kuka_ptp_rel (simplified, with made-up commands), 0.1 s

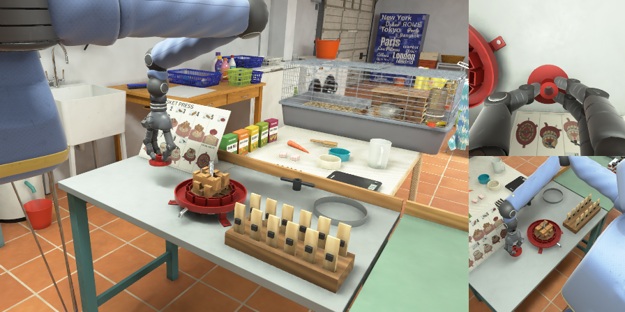R joints 93 5 -111 103 -70 -3 89, 617 149 924, 1 0 -100, -16 99 -1, 21, tips 0 -21 176, 15 22 178, -15 22 178. Torso joints 820. Base. Camera -134 -973 1415, 67 65 -34, 71 -71 4

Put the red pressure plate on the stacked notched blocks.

PTP_REL {A1 0.82, A2 2.53, A3 -0.15, A4 1.92, A5 -0.02, A6 0.10, A7 -0.74}
GRIP(5.6)
SET_torso({t1 3.6})
